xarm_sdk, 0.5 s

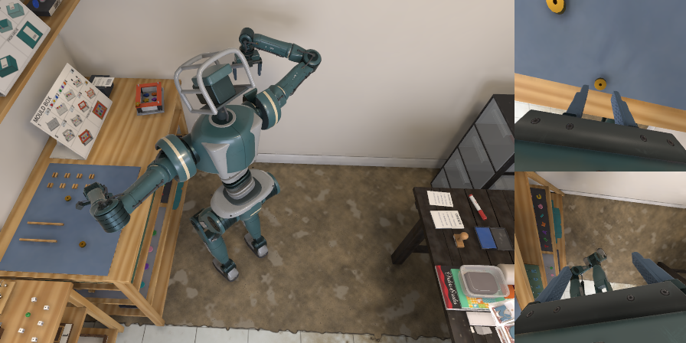R 331 -357 287, 1 1 -100, -39 -92 -1, 110. L 176 512 71, 0 1 -100, 74 -67 -1, 42. Base. Camera -771 494 1402, 45 -37 -81, -64 -77 0
right.set_servo_cartesian([331.3, -356.9, 286.9, -179.4, -0.4, -22.9])
right.set_gripper_position(850)
left.set_servo_cartesian([176.4, 511.8, 71.0, -179.5, -0.2, 48.0])
left.set_gripper_position(323)
base.move(0.0, 0.0, 0.0)

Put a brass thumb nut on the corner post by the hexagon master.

right.set_servo_cartesian([331.2, -356.9, 286.8, -179.5, -0.4, -22.9])
left.set_servo_cartesian([175.8, 510.9, 49.0, -179.5, -0.2, 48.3])
base.move(0.2, 0.0, 0.0)
